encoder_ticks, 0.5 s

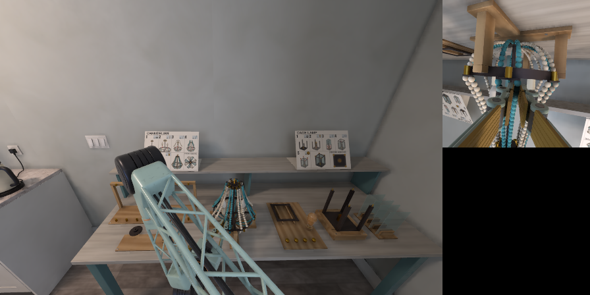R joints -46 70 138 -113 90 -150, 646 191 154, 90 -39 -18, 41 91 7, 11. Torso joints 192. Base. Camera 72 209 907, 91 -1 -42, -1 -100 0
1524,2845,3613,763,3074,337,11,192,0,0,2048

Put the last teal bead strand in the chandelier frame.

1524,2844,3614,762,3073,337,26,192,0,0,2048
